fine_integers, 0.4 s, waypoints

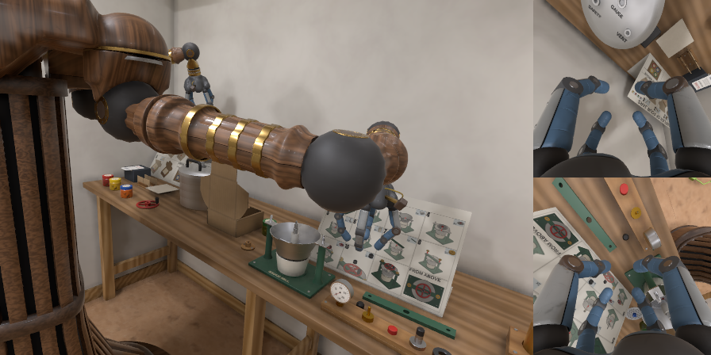R 616 -475 957, -1 1 -100, -42 91 2, 62, tips 0 -41 179, 41 0 179, 0 41 179, -41 0 179. L 608 545 1231, 29 17 -94, -93 -17 -32, 69, tips 0 45 179, 45 0 179, 0 -44 179, -44 0 178. Base. Camera -72 -902 1304, 60 76 -25, 80 -60 8
61599,-47543,95681,6713,-30615,-247,6190,0,-4091,17875,4070,0,17860,5,4059,17890,-4065,25,17860,60773,54531,123109,-21811,17750,-1745,6943,0,4454,17882,4460,-1,17855,-12,-4449,17865,-4410,-29,17848,0,0,0

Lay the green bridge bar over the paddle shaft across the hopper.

65388,-56352,89843,13080,-28556,28,6212,0,-4102,17874,4088,1,17855,4,4077,17885,-4083,25,17856,60725,54476,122930,-21814,17762,-1737,6931,0,4448,17925,4478,0,17827,-12,-4470,17839,-4444,-28,17858,-5,-21,-5
